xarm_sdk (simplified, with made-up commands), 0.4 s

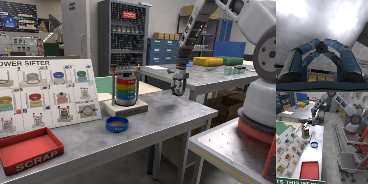R 811 -273 69, 0 0 -100, 23 -97 0, 8, tips 19 -12 145, 18 12 145, -18 10 145, -18 -12 145. Base. Camera 114 541 382, 77 -57 -29, -58 -81 6
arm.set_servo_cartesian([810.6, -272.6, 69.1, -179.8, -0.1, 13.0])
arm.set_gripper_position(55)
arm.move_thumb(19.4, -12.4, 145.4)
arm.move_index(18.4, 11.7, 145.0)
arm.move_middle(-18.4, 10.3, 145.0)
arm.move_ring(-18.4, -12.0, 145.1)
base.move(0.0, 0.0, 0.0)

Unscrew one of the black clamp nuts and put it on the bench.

arm.set_servo_cartesian([809.1, -280.9, 28.7, -180.0, -0.2, 3.6])
arm.set_gripper_position(0)
arm.move_thumb(18.4, -6.4, 142.9)
arm.move_index(18.4, 3.7, 141.5)
arm.move_middle(-18.4, 2.3, 141.5)
arm.move_ring(-18.4, -3.5, 141.6)
base.move(0.0, -0.2, 0.0)
